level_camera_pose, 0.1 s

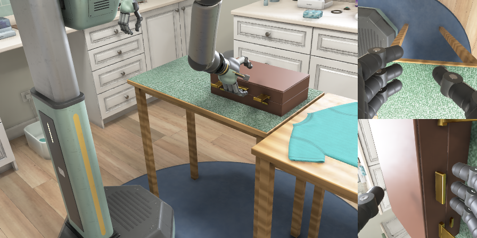R 199 543 1245, 59 57 58, -42 82 -38, 79, tips 0 -49 145, 23 47 147, 0 47 147, -23 47 147. L -261 471 1763, -1 100 0, 71 1 70, 35, tips 0 27 145, 23 -25 147, 0 -25 147, -23 -25 146. Base. Camera 1462, -4 49 87, 100 8 0
R550636561559557558458582462079t500500500i500500500m500500500r500500500 L435618691499600500571501570035t500500500i500500500m500500500r500500500 B500500500

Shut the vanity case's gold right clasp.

R556632556558557558458582461078t500501500i500499500m500499500r500499500 Lt500501500r500499500
